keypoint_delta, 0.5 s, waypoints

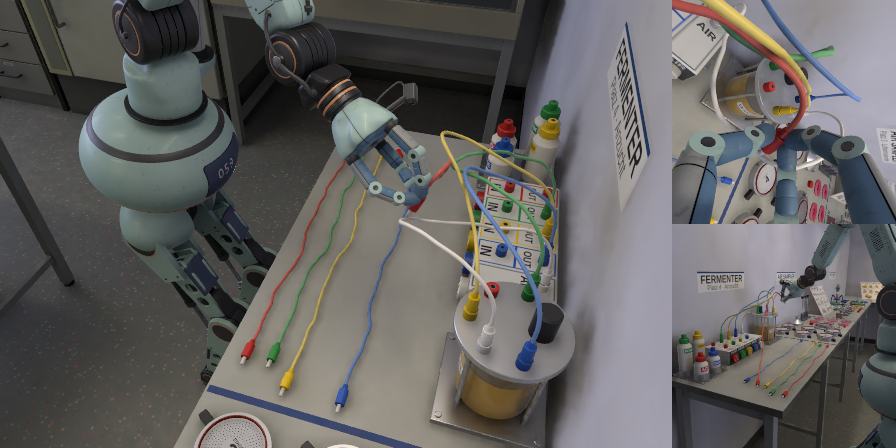R 104 474 554, 62 52 -58, -27 -56 -79, 6, tips 0 -17 145, 7 5 143, -4 6 143. Base. Camera 756, -1 69 72, 100 1 0

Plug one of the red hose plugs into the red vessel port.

R539521476528456495509465488t500520490i481487485m519486484 B500500500
